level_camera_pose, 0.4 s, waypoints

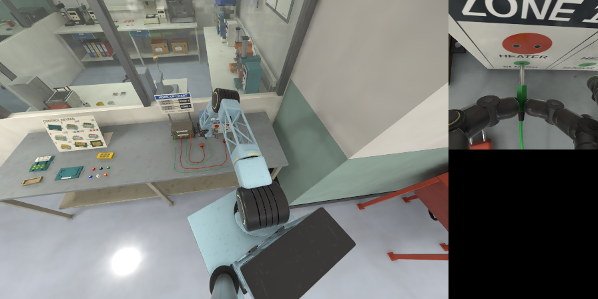R -162 1099 938, 2 89 46, 99 -7 8, 5, tips 0 -17 158, 30 94 176, 0 11 161, -30 95 176. Camera 1969, 0 82 58, 100 0 0
R460775485502589546599493508005t500500500i500500500m500500500r500500500

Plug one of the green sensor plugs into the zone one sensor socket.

R459775487502589546599493508000t500507496i500501500m500489494r500501500
